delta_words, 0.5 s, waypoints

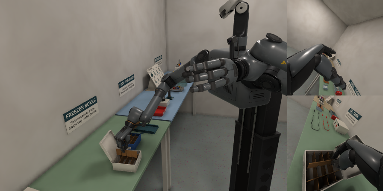R -163 663 956, -4 99 -10, -80 -9 -59, 0, tips 17 41 123, 24 52 124, 6 45 64, -14 42 56. L 107 123 488, -98 17 7, 10 24 96, 96, tips 17 13 122, 29 -106 123, 6 -107 125, -18 -107 121. Camera 757, -2 33 94, 100 7 0

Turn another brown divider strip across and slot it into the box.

R right 1 down 10 near 1 tipright 2t504513495i499487494m500500500r500500500 L right 0 tipaway 0
